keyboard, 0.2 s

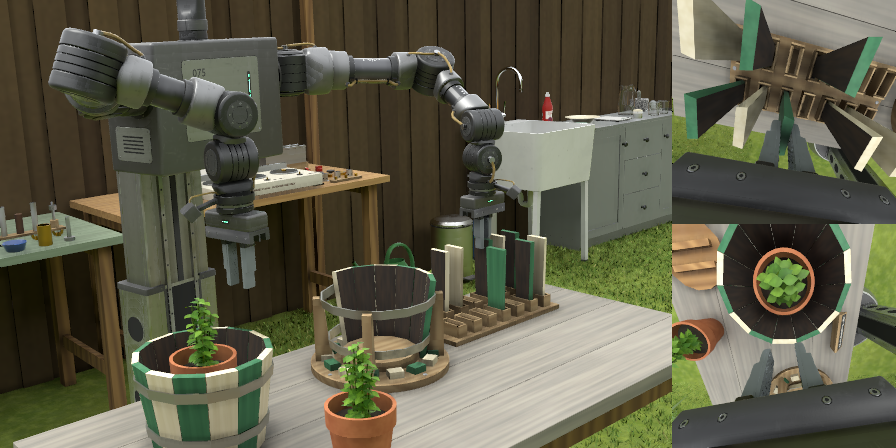R -182 407 1418, 1 100 0, -76 1 66, 30. L 335 512 2016, 0 100 0, -77 0 -63, 11. Base. Camera 684, -1 22 98, 100 4 0

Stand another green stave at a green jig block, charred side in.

L> r32 x11
